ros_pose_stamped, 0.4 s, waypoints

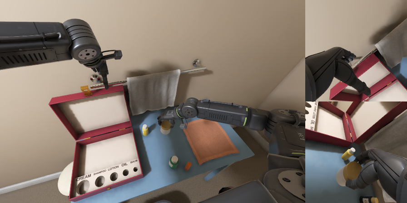R 476 -203 140, 0 0 -100, 64 77 0, 48, tips 13 9 104, 21 69 105, 5 70 105, -8 34 47, -18 34 43. L 568 38 432, 0 0 -100, -100 0 0, 81, tips 13 10 103, 18 -89 104, 3 -90 105, -11 -90 102, -24 -88 86. Base. Camera 132 -24 718, 67 -20 -72, -28 -96 0
right_pose: {position: {x: 0.4757, y: -0.2030, z: 0.1401}, orientation: {x: 0.340, y: 0.940, z: 0.001, w: 0.000}}
right_gripper: {position: 0.0483}
right_thumb: {thumb_x: 0.0129, thumb_y: 0.0088, thumb_z: 0.1045}
right_index: {index_x: 0.0205, index_y: 0.0689, index_z: 0.1053}
right_middle: {middle_x: 0.0052, middle_y: 0.0704, middle_z: 0.1052}
right_ring: {ring_x: -0.0081, ring_y: 0.0344, ring_z: 0.0475}
right_little: {little_x: -0.0181, little_y: 0.0340, little_z: 0.0430}
left_pose: {position: {x: 0.5676, y: 0.0382, z: 0.4325}, orientation: {x: 0.708, y: -0.707, z: -0.002, w: 0.000}}
left_gripper: {position: 0.0806}
left_thumb: {thumb_x: 0.0127, thumb_y: 0.0103, thumb_z: 0.1033}
left_index: {index_x: 0.0177, index_y: -0.0890, index_z: 0.1043}
left_middle: {middle_x: 0.0033, middle_y: -0.0895, middle_z: 0.1052}
left_ring: {ring_x: -0.0105, ring_y: -0.0901, ring_z: 0.1021}
left_little: {little_x: -0.0236, little_y: -0.0879, little_z: 0.0857}
base: {forward: 0.0000, left: 0.0000, turn_left: 0.000}

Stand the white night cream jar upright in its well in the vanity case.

right_pose: {position: {x: 0.4396, y: -0.0901, z: 0.1411}, orientation: {x: 0.340, y: 0.940, z: 0.003, w: -0.001}}
right_gripper: {position: 0.0338}
right_thumb: {thumb_x: 0.0137, thumb_y: 0.0313, thumb_z: 0.1012}
right_index: {index_x: 0.0193, index_y: 0.0572, index_z: 0.1041}
right_middle: {middle_x: 0.0050, middle_y: 0.0587, middle_z: 0.1031}
right_ring: {ring_x: -0.0081, ring_y: 0.0353, ring_z: 0.0475}
right_little: {little_x: -0.0181, little_y: 0.0349, little_z: 0.0431}
left_pose: {position: {x: 0.5676, y: 0.0382, z: 0.4325}, orientation: {x: 0.708, y: -0.707, z: -0.001, w: 0.000}}
base: {forward: -0.0002, left: 0.0000, turn_left: 0.000}
